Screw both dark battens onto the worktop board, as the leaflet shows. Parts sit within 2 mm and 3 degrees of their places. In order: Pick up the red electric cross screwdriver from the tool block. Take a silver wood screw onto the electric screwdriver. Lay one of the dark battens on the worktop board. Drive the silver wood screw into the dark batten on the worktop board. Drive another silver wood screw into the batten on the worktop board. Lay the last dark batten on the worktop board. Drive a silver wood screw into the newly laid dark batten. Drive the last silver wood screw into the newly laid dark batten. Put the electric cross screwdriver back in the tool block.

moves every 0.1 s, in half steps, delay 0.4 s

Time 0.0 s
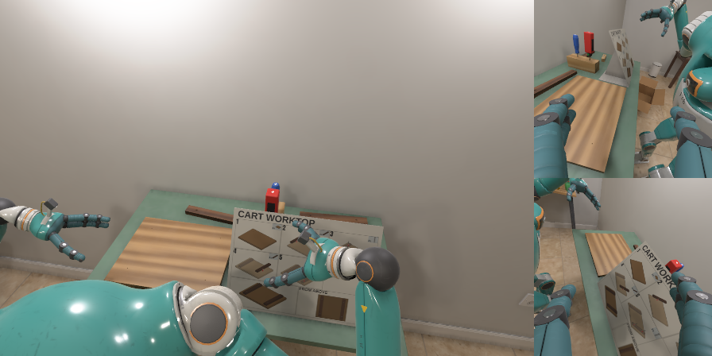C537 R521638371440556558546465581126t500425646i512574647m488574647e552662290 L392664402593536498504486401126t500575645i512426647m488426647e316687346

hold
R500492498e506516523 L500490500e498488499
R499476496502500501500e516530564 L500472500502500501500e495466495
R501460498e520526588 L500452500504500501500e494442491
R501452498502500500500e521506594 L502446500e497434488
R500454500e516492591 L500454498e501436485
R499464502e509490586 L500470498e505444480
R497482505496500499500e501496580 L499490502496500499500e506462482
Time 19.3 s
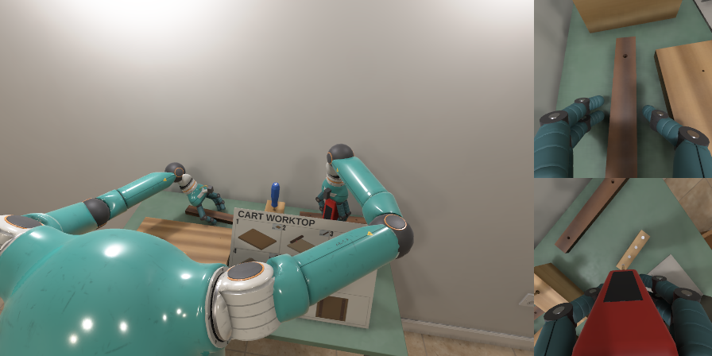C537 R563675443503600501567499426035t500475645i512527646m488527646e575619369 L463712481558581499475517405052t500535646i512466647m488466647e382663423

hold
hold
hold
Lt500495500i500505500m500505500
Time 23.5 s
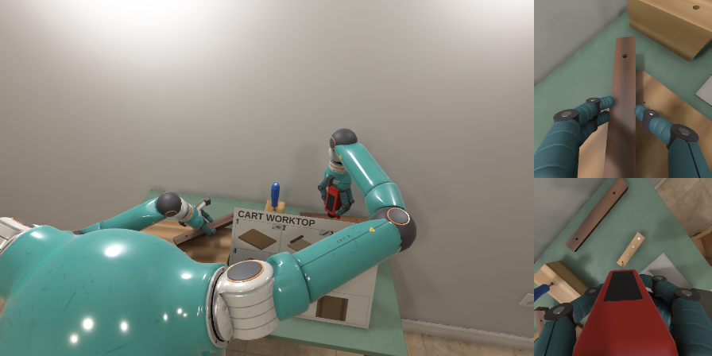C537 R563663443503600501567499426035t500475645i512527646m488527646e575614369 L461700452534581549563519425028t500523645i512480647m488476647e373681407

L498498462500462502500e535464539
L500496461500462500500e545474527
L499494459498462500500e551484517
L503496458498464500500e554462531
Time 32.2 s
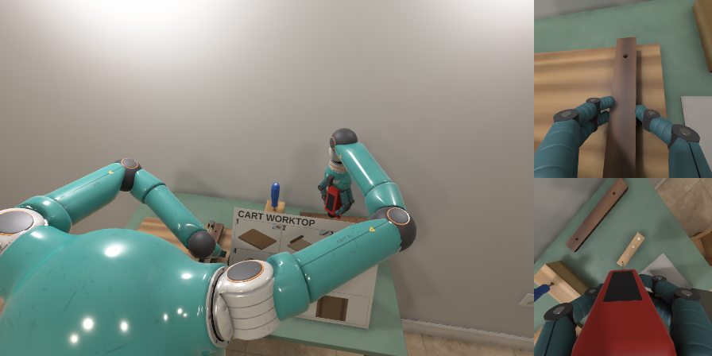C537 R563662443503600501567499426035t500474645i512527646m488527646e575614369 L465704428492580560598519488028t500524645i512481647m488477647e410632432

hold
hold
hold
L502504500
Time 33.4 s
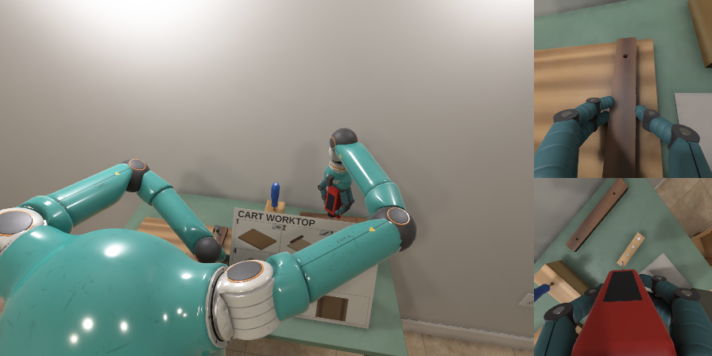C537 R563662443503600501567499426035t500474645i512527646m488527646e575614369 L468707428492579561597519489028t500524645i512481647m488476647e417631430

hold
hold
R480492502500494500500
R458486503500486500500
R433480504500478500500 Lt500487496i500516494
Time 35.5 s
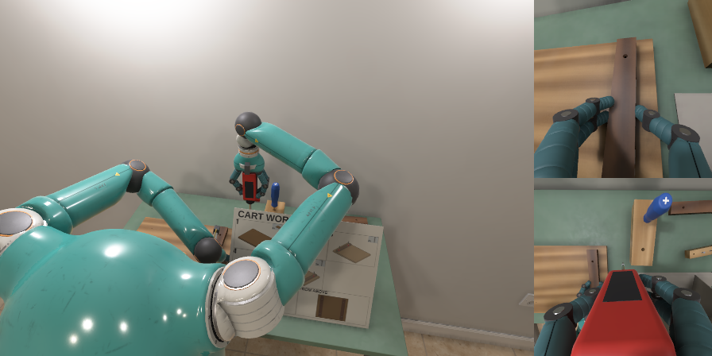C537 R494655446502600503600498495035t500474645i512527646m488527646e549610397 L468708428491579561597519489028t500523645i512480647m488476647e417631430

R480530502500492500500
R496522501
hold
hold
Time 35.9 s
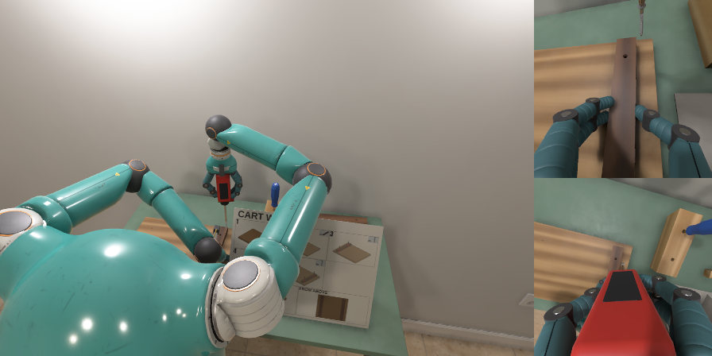C537 R474659447501600503598498518035t500474645i512527646m488527646e535612405 L468708428491579561597519489028t500523645i512480647m488476647e417631430

hold
hold
hold
R502498502
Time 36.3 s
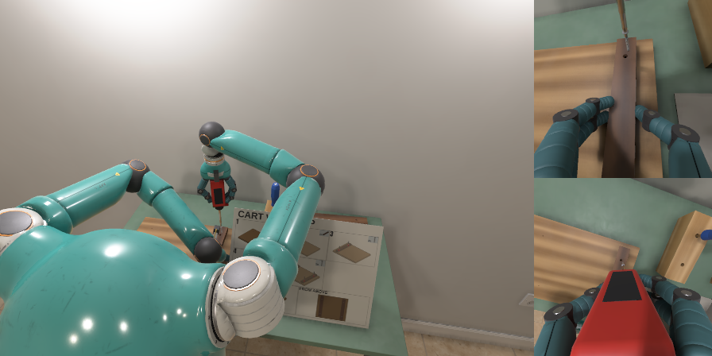C537 R471663448501600503598498521035t500474645i512526646m488527646e533614406 L468708428491579561597519489028t500523645i512480647m488476647e417631430

hold
R502498502
hold
hold
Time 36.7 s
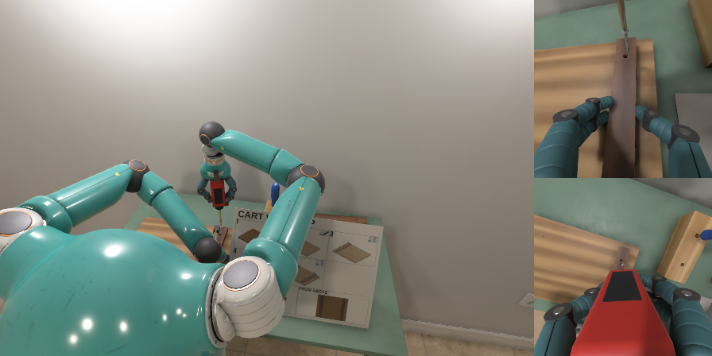C537 R471663448501600503598498521035t500474645i512526646m488527646e533614406 L468708428492579561597519489028t500523645i512480647m488476647e417631430

L500496500
L500492498
L499494496
R500498500 L498496492
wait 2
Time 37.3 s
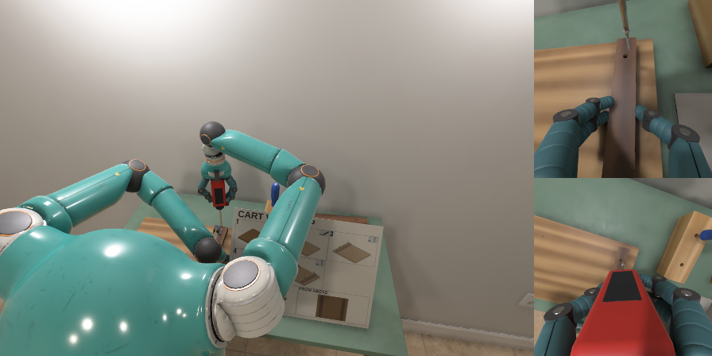C537 R472663448501600503598498521035t500474645i512526646m488527646e534614406 L468707428491579561597519489028t500523645i512480647m488476647e417631430

L500500498
hold
hold
hold
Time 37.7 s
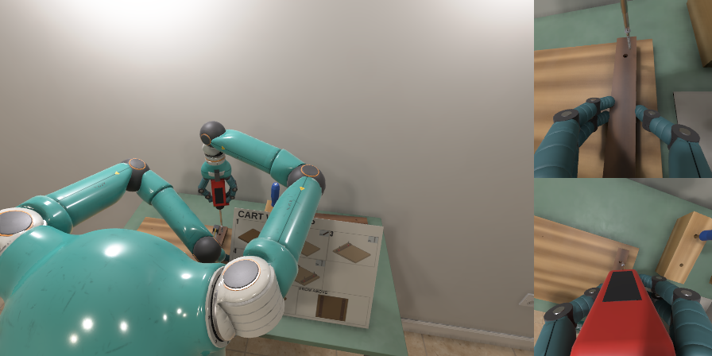C537 R472663448501600503598498521035t500474645i512526646m488527646e534614406 L468706427492579561597519488028t500524645i512481647m488476647e417630430

L500502502
L501506504498500502500
L501508504
L500508502
L500508500i500516493m500512497
L500510498
hold
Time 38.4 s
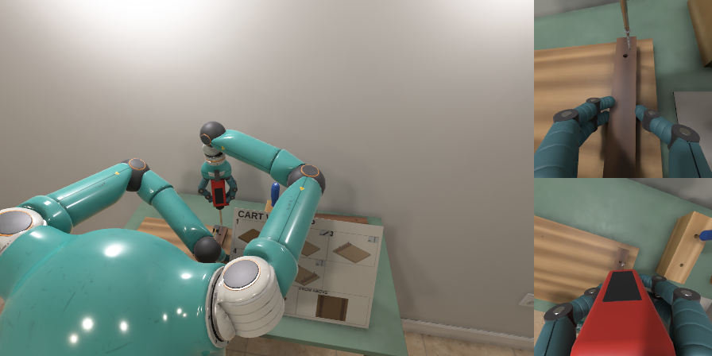C537 R472663448501600503598498521035t500474645i512526646m488527646e534614406 L468707427491579560597520488028t500524645i512481647m488476647e417631430

L498510498498500500500
hold
hold
hold
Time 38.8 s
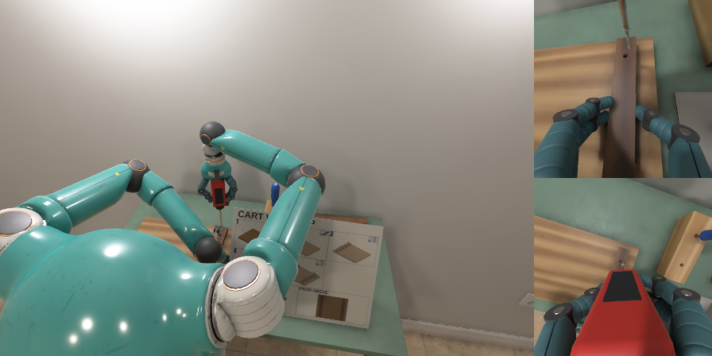C537 R472663448501600503598498521035t500474645i512526646m488527646e533614406 L468708427491579561597520489028t500523645i512480647m488476647e417631430

hold
R498498500 L498508500
R496502501
R494506501
R495508503500500502500
R495508503
R496508501
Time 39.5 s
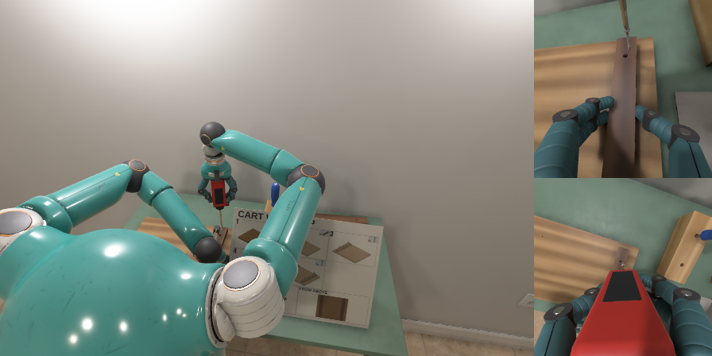C537 R472663448501600503598498521035t500474645i512526646m488527646e533614406 L468708427491579560597520489028t500523645i512480646m488476647e417631430

R496508501 Lt500488497i500518493m500513496
R498508500
R500508500
R500510500
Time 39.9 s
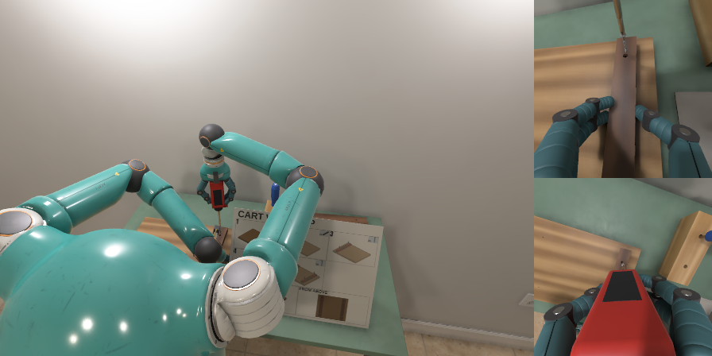C537 R470666448500600503598499521035t500474645i512526646m488527646e533616406 L468708427491579560597520489028t500523645i512480646m488476647e417631430

R500510500
R500508500
R500508502
R500510502
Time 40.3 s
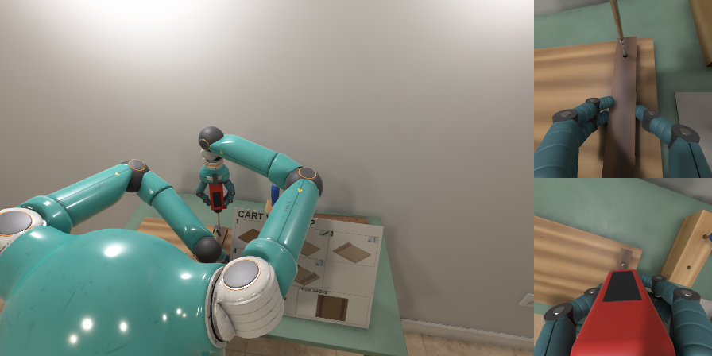C537 R470668448500600503598499521035t500474645i512526646m488527646e533617406 L468708427491579560597520489028t500523645i512480646m488476647e417631430

R500510502
R500508500
R500508500
R500498500
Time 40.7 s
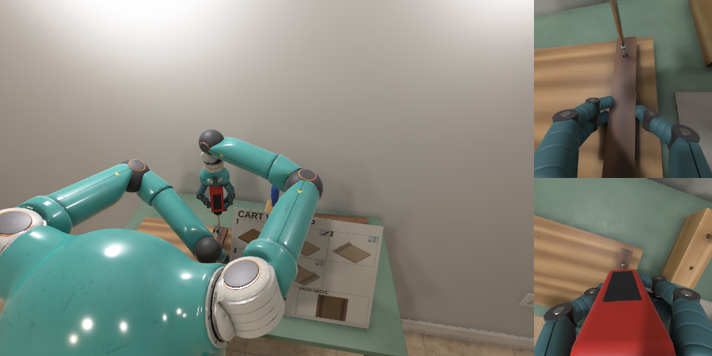C537 R470670448500600503598499521035t500474645i512526646m488527646e533618406 L468708427491579560597520489028t500523645i512480646m488476647e417631430

hold
hold
hold
hold
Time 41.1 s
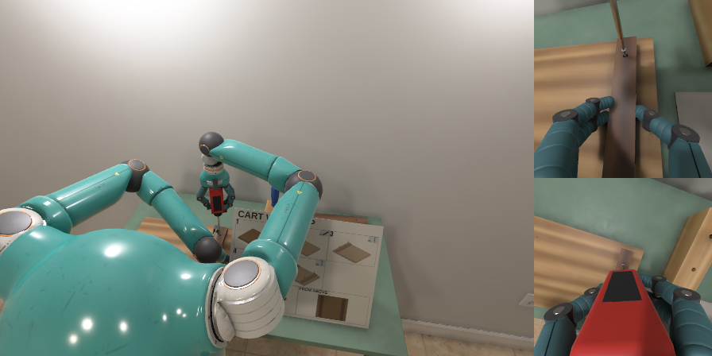C537 R470672448500600503598499521035t500474645i512526646m488526646e533619406 L468708427491579560597520489028t500523645i512480646m488476647e416631430

hold
R502500500
R502504500
R500510502
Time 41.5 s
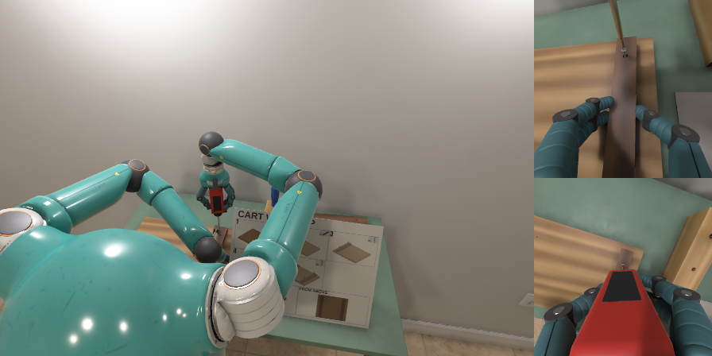C537 R470671448500600503598499521035t500474645i512526646m488526646e532619406 L468708427491579560597520489028t500523645i512480646m488476647e417631430

R500512502
R500512500500500500500
R502512500
L500510500
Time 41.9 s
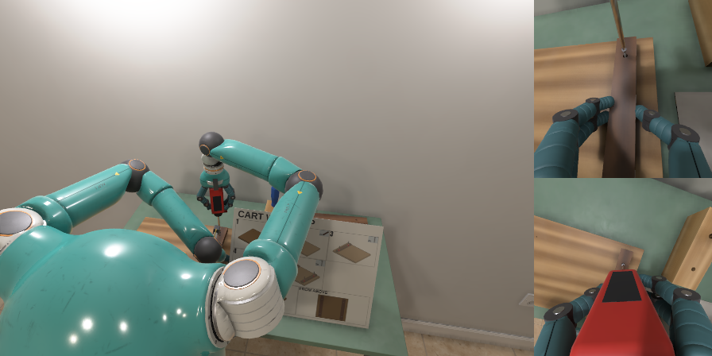C537 R470671448500600503598499521035t500474645i512526646m488526646e533619406 L468708427491579560597520489028t500523645i512480646m488476647e416631430

hold
hold
L500508500
hold
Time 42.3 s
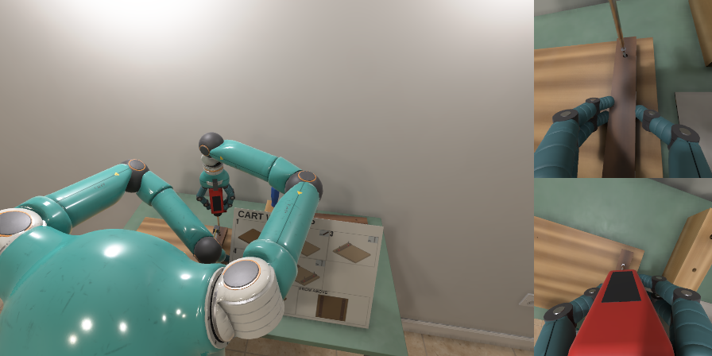C537 R470672448500600504598499521035t500474645i512526646m488526646e533619406 L468708427491579560597520489028t500523645i512480646m488476647e416631430

hold
hold
hold
hold
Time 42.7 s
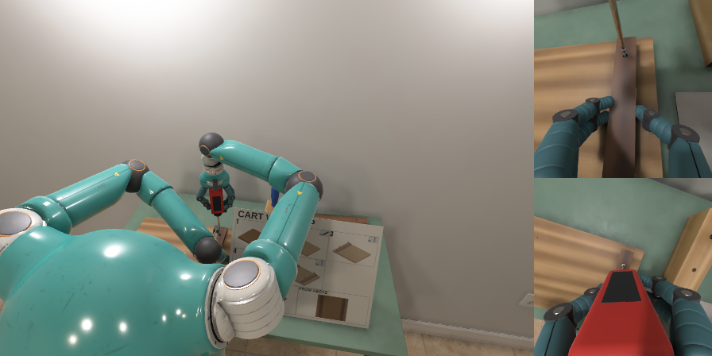C537 R470672448500600504598500521035t500474645i512526646m488526646e533619406 L468708427491579560597520489028t500523645i512480646m488476647e417631430

R502506500
R502498500
R503496497
R503494495
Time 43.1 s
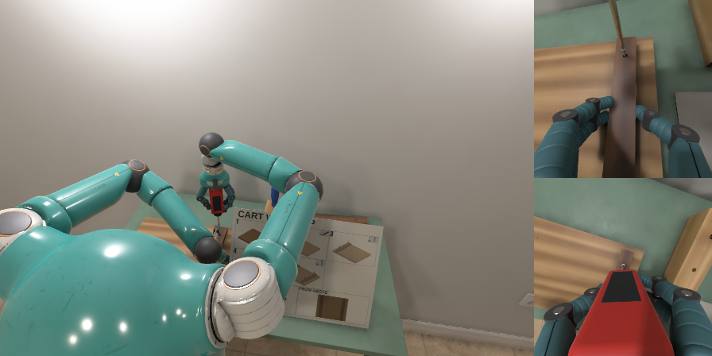C537 R470672448500600504598499521035t500474645i512526646m488526646e533619406 L468708427491579560597520489028t500523645i512480646m488476647e417631430

R503494495
hold
R500498500 L498508498
hold
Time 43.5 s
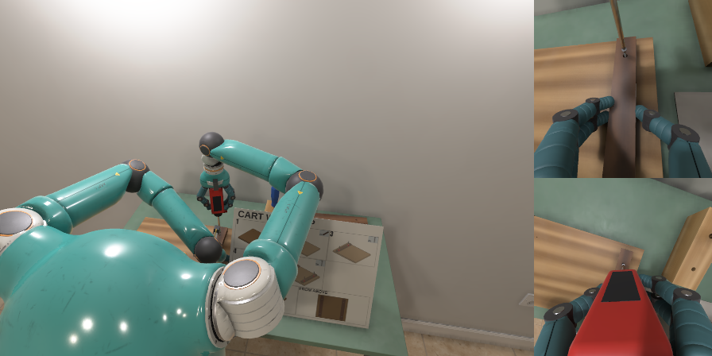C537 R470671448500600503598499521035t500474645i512526646m488526646e534619406 L468708427491579560597520489028t500523645i512480646m488476647e417631430

L498510498
hold
hold
R498502500
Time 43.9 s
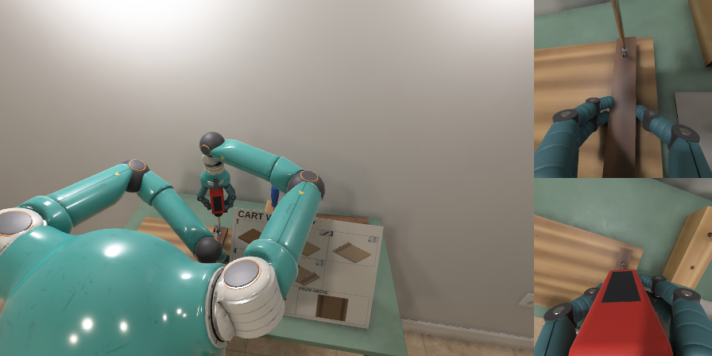C537 R470671447500600504598499521035t500474645i512526646m488526646e534618406 L468707427491579560597519489028t500524645i512480646m488476647e417631430

hold
R500500500
hold
hold
R500502500
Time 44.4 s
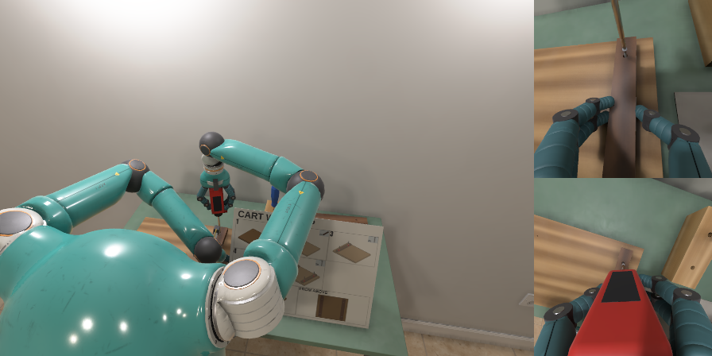C537 R470671447500600504598499521035t500474645i512526646m488526646e534618406 L468708427491579560597519489028t500524645i512480646m488476647e417631430

R500506500
R500510500
R500498500
hold
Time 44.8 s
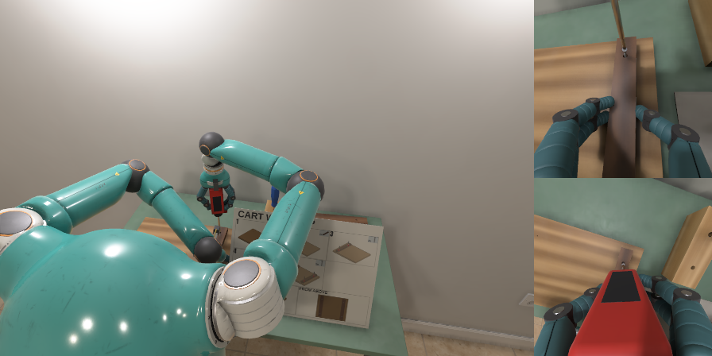C537 R470671447500600504598499521035t500474645i512526646m488526646e534618406 L468708427491579560597519489028t500524645i512480646m488476647e417631430

hold
hold
hold
hold
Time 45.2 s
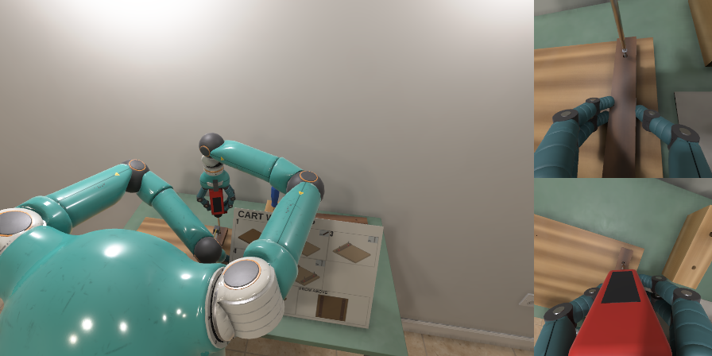C537 R470671447500600504598499521035t500474645i512526646m488526646e534619406 L468708427491579560597519489028t500523645i512480646m488476647e417631430

hold
R500502500
R500508500
R500512500
R500514500
R502514502
R502514502
hold
R502512500
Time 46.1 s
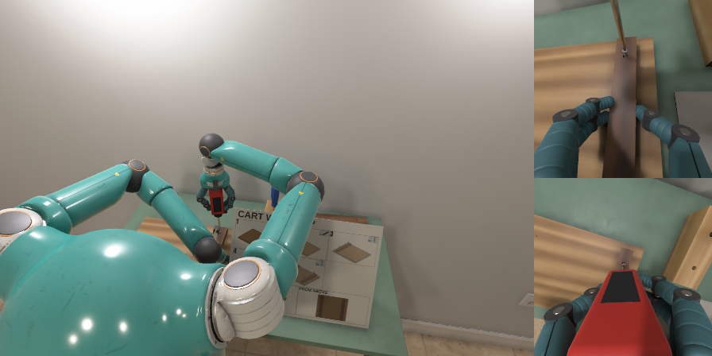C537 R470672447500600504598499521035t500474645i512526646m488526646e534619406 L468708427491579560597519489028t500524645i512480646m488476647e417631430

hold
hold
L498508502
hold
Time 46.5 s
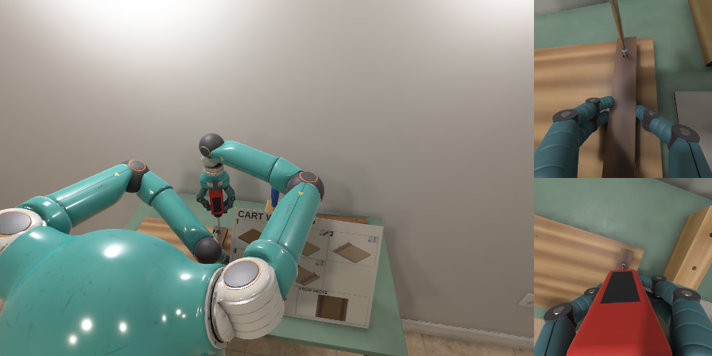C537 R470672447500600504598499521035t500474645i512526646m488526646e534619406 L468708427491579560597519489028t500523645i512480646m488476647e417631430

hold
R502508502
R502502502
R500496502
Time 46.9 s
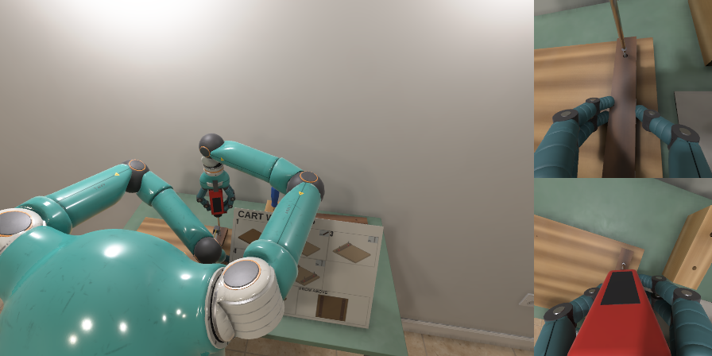C537 R470672447500600504598499521035t500474645i512526646m488526646e534619406 L468708427491579560597519488028t500523645i512480646m488476647e417631430

R500492502
R500492500
hold
hold
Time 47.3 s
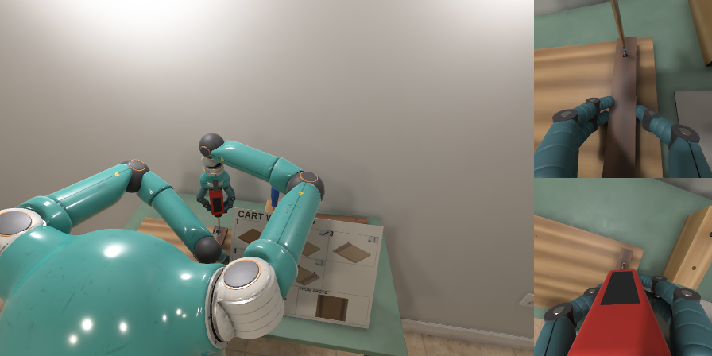C537 R470672447500600504598499521035t500474645i512526646m488526646e534619406 L468708427491579560597519489028t500523645i512480646m488476647e417631430

hold
hold
R500504502 L498510500
R500508502
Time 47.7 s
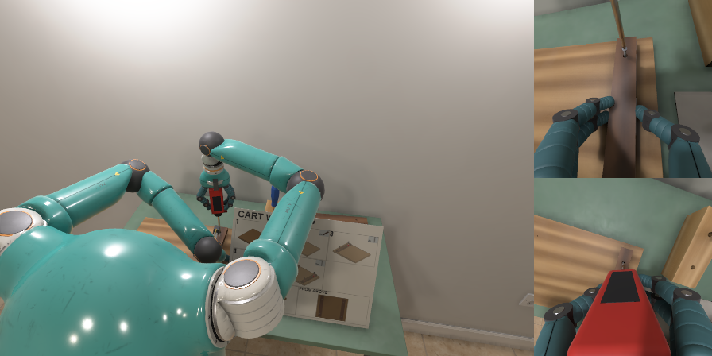C537 R470671447500600504598499521035t500474645i512526646m488526646e534618406 L468707427491579560597519489028t500524645i512480646m488476647e417631430

R500510500
R500512500
R500498500
hold
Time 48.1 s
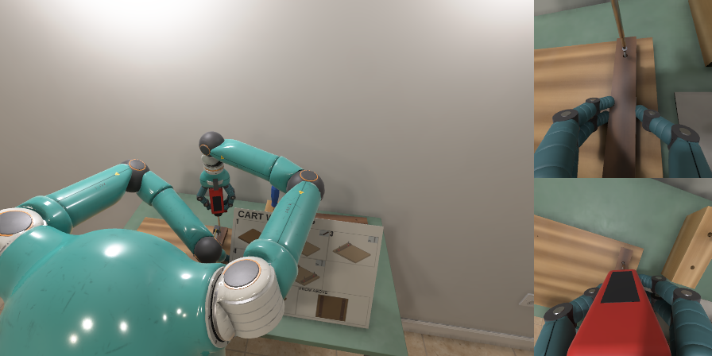C537 R470671447500600504598499521035t500474645i512526646m488526646e534619406 L468708427491579560597519489028t500524645i512480646m488476647e417631430

L500510498
hold
hold
hold
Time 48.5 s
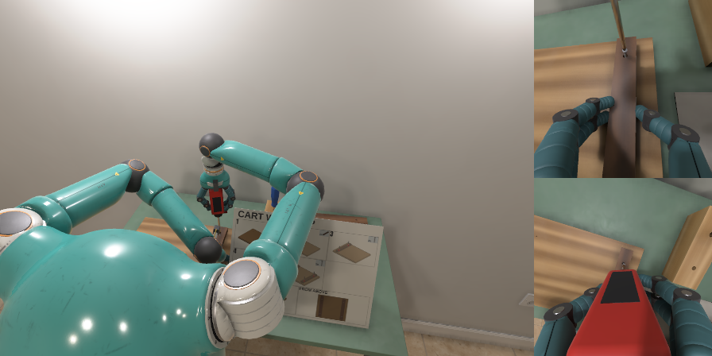C537 R470671447500600504598499521035t500474645i512526646m488526646e534619406 L468708427491579560597519489028t500523645i512480646m488476647e417631430

hold
R500504500
R500510500
R500514500
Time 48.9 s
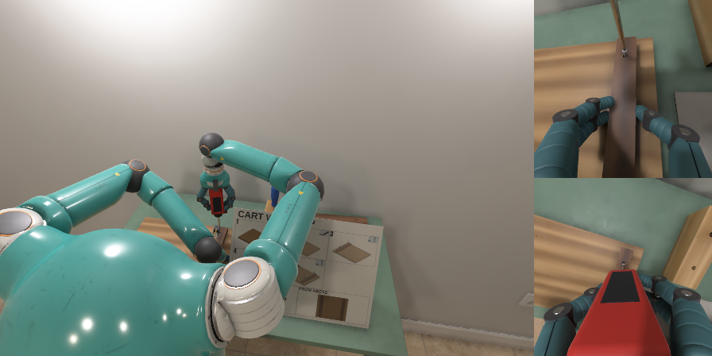C537 R470671447500600504598499521035t500474645i512526646m488526646e534619406 L468708427491579561597519489028t500523645i512480646m488476647e417631430

R500516500
L498510500
R502514502
hold
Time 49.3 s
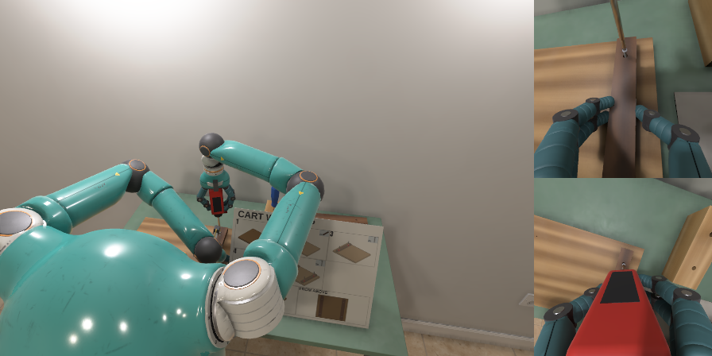C537 R470672447500600504598499521035t500474645i512526646m488526646e534619406 L468708427491579561597519489028t500523645i512480646m488476647e417631430

R502512500
hold
L498508500
hold
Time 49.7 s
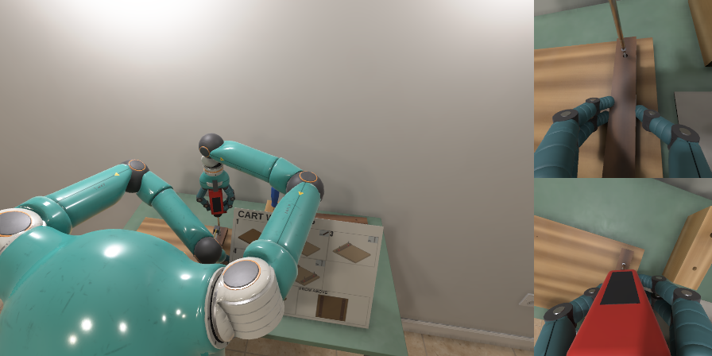C537 R470672447500600504598499521035t500474645i512526646m488526646e533619406 L468708427491579561597519489028t500523645i512480646m488476647e417631430

hold
hold
hold
R502500500
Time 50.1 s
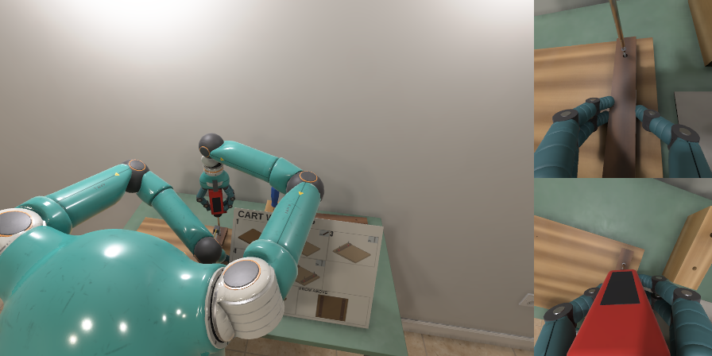C537 R470672447500600504598499521035t500474645i512526646m488526646e533619406 L468708427491579560597519489028t500524645i512480646m488476647e417631430

R502486500
R500474502
R498466502
R498468500
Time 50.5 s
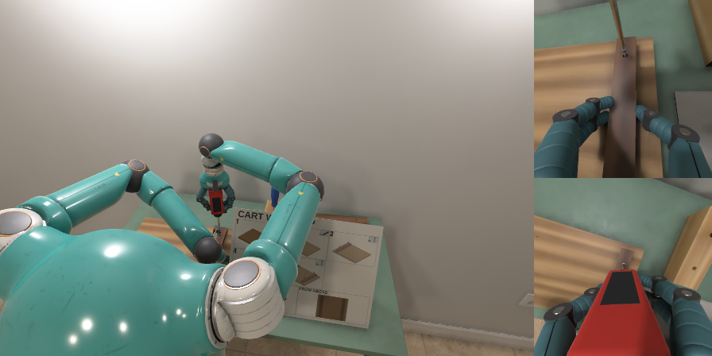C537 R470672447500600504598499521035t500474645i512526646m488526646e534619406 L468708427491579560597519489028t500524645i512480646m488476647e417631430

R500468500
R500466500 L498510500
R500464500
R500478500
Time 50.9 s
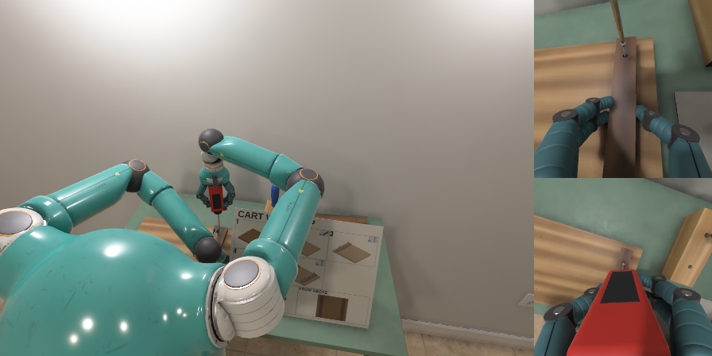C537 R470667447500600504598499521035t500474645i512526646m488526646e533616406 L468707427491579560597519489028t500524645i512480646m488476647e417631430

R500494502
R500500502
hold
R502498500 L500508498
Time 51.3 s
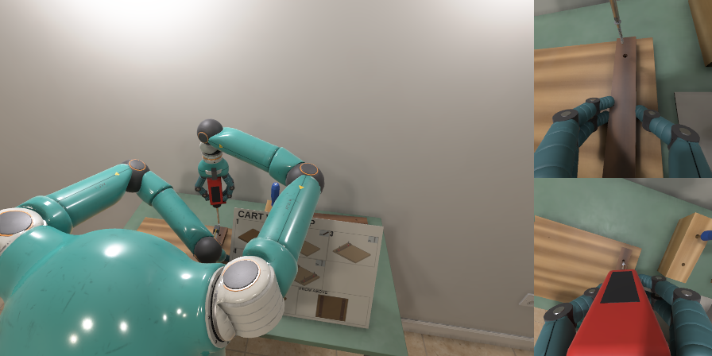C537 R470660447500600504598499521035t500474645i512526646m488526646e533612406 L468708427491579560597519489028t500524645i512480646m488476647e417631430

R514488497 L498492498
R529474494 L496476501
R548458487 L479462507m500511497
R561448480 L461466507502502500500
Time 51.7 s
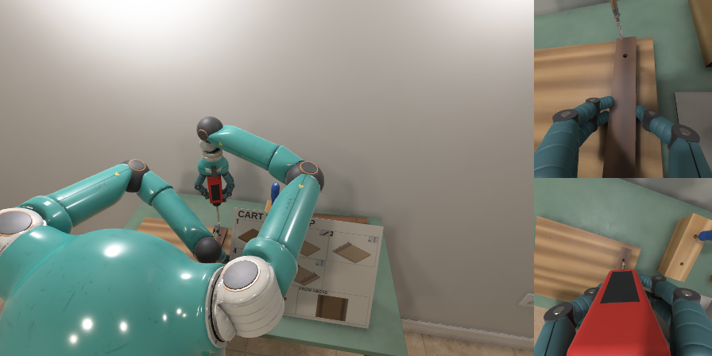C537 R470659447500600503598499521035t500474645i512526646m488526646e533612406 L468708427491579560597519489028t500524645i512480646m488476647e417631430

R567442479e554460466 L464490506
R569440481e553450460 L478514503
R570442483e547458461 L490516500
R564448482e539460463 L498506500
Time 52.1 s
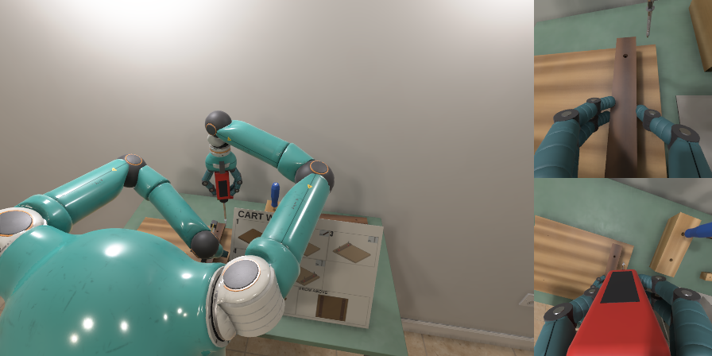C537 R480651445500600504598499521035t500474645i512526646m488526646e541608402 L464701428492579561597520488029t500525646i512482646m488478646e412626433

R546460486e530462467
R531472491e518472478
R516486497t500534485i500472490e508488490
Re502498498
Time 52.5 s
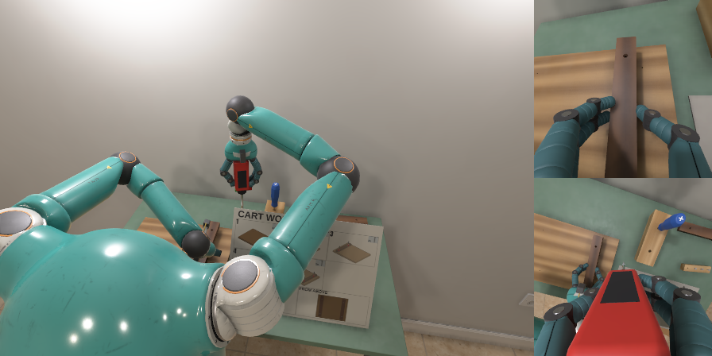C537 R493640441500600504598499521035t500474645i512526646m488526646e549600395 L461703429492579561597520488029t500525646i512482646m488478646e410627433

L500500500
hold
hold
hold
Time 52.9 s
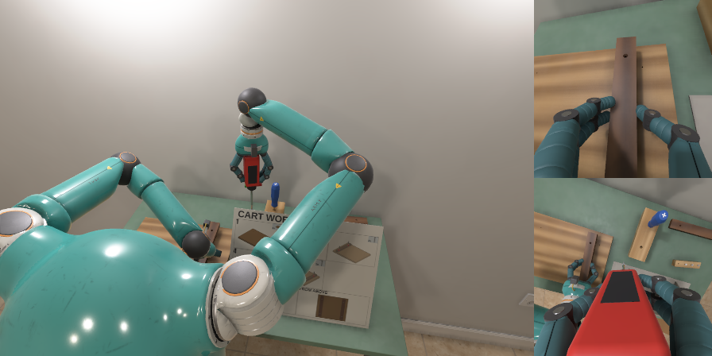C537 R499635439500600504598499521035t500474645i512526646m488526646e554595390 L461703429492579561597520488029t500525646i512482646m488478646e410627433

L514502497
L525506494498500500500
L531508493
L529510494
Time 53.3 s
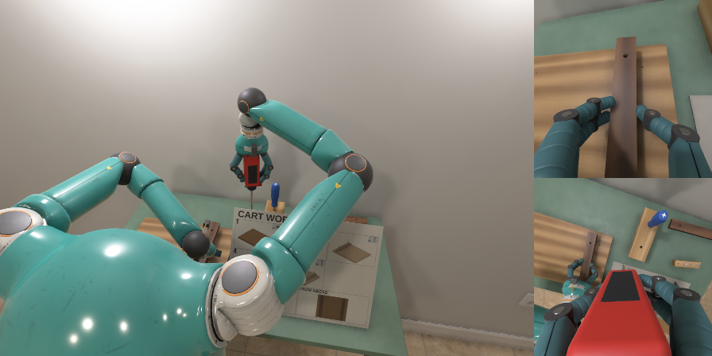C537 R498635439500600503598499521035t500474645i512526646m488526646e554595390 L461703429492579561597520488029t500525646i512482646m488478646e410627433

L520510496
L508510498
hold
L500504498
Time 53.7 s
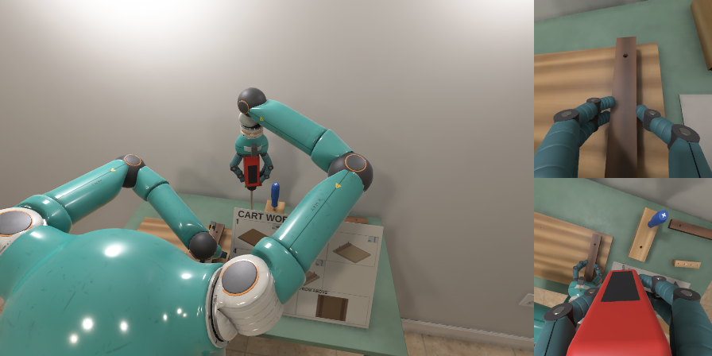C537 R498635439500600503598499521035t500474645i512526646m488526646e554595390 L466704428492579560597520488029t500525646i512482646m488478646e413628432

Lt500485496i500516493m500509498
hold
hold
L498502500
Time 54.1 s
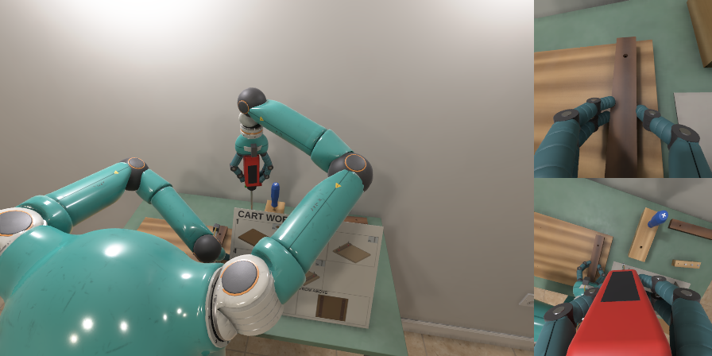C537 R498635439500600503598499521035t500474645i512526646m488526646e554595390 L468706427492579560597520488029t500525646i512482646m488478646e416630431

L498506500
L498510500498502500500
L500510500
L500510500500500500500
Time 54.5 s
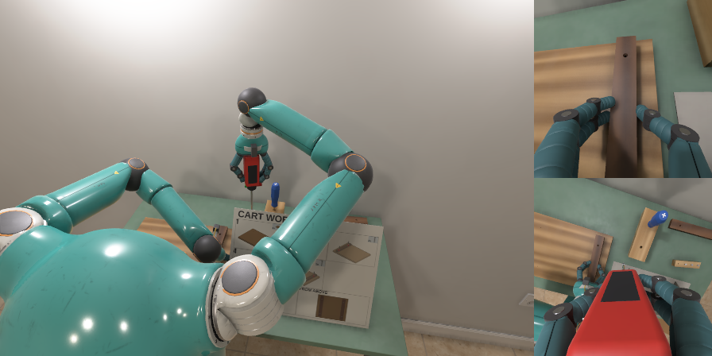C537 R498635439500600503598499521035t500474645i512526646m488526646e554595390 L468707427492579560597520488029t500525646i512481646m488477647e416630431

hold
hold
hold
Lt500487496m500511497
